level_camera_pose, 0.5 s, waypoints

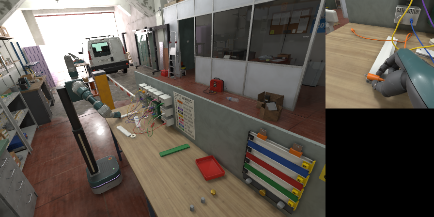R -645 876 1701, -14 80 59, 88 -17 45, 3, tips 16 34 124, 16 60 125, 6 44 65, -10 43 58, -22 41 53. Base. Camera 1763, -5 44 90, 99 11 0
R339719675486580559588483545003t500500500i500500500m500500500r500500500l500500500 B500500500

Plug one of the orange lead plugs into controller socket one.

R339720675489579560587478544000t499504499i501496499m500500502r500499502l501499501
